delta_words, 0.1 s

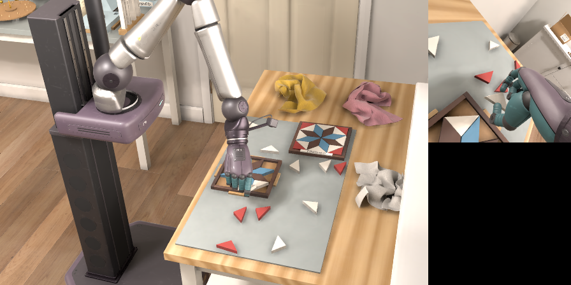R 18 1074 1286, 0 100 -1, 2 -1 -100, 14, tips 17 26 106, 17 67 108, 7 43 68, -10 41 61, -21 40 55. Base. Camera 1123, -4 57 82, 100 7 0

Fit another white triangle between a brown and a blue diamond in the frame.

R left 8 down 1 away 67 ccw 9 close 3t500501499i500497499m500500500r500500500l500499501
